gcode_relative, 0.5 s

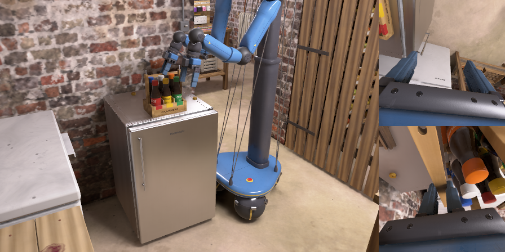R 556 -166 1054, 49 -4 -87, 8 100 0, 21. L 620 215 1110, 23 0 -97, 0 100 0, 94. Base. Camera 1426 1537 1626, -47 -77 -44, -85 53 -1

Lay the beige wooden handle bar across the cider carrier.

T1 G91 G1 X34.9 Y70.0 Z84.1 A-0.3 B0.4 C-0.5 S0.0
